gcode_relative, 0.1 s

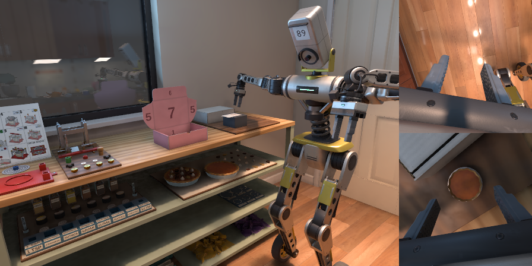R -139 -754 102, 19 -8 -98, -40 -92 0, 84. L 375 314 174, 27 0 -96, -41 -91 -11, 51. Base. Camera 1276 754 453, -55 -79 -27, -81 58 -4

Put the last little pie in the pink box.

T1 G91 G1 X0.9 Y0.5 Z-9.0 A0.0 B0.0 C0.0 S80.9
